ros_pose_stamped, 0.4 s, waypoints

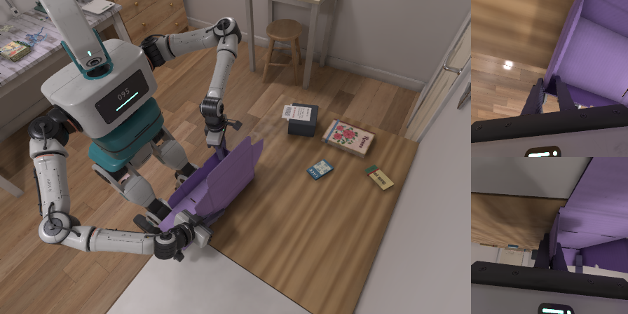R 553 -76 799, 5 83 -56, -100 8 3, 3. L 422 126 824, 0 0 -100, 39 -92 0, 26. Base. Camera 923 -352 1728, -40 44 -81, 82 56 -10
right_pose: {position: {x: 0.5529, y: -0.0761, z: 0.7994}, orientation: {x: -0.593, y: 0.655, z: 0.327, w: 0.335}}
right_gripper: {position: 0.0031}
left_pose: {position: {x: 0.4225, y: 0.1259, z: 0.8241}, orientation: {x: -0.980, y: -0.198, z: 0.001, w: 0.002}}
left_gripper: {position: 0.0262}
base: {forward: 0.0000, left: 0.0000, turn_left: 0.000}

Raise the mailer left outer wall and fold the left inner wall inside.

right_pose: {position: {x: 0.5465, y: -0.0722, z: 0.7894}, orientation: {x: -0.606, y: 0.646, z: 0.335, w: 0.322}}
right_gripper: {position: 0.0000}
left_pose: {position: {x: 0.4369, y: 0.1261, z: 0.8181}, orientation: {x: -0.997, y: -0.084, z: 0.003, w: 0.002}}
left_gripper: {position: 0.0185}
base: {forward: 0.0001, left: 0.0000, turn_left: -0.001}
